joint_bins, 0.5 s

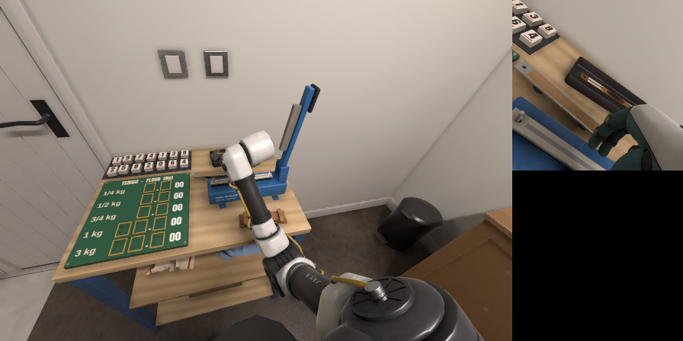R joints 32 11 113 -1 -104 18, 530 -309 89, 2 0 -100, 94 -34 2, 36, tips 15 22 125, 24 73 126, 6 72 126, -10 41 60, -22 40 54. Torso joints 270. Base. Head -35 37. Camera 112 -53 555, 59 -45 -67, -56 -82 5

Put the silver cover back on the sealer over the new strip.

168 110 69 109 135 125 145 128 128 128 128 128 128 128 128 128 128 128 130 128 128 130 128 128 128 128 128 128
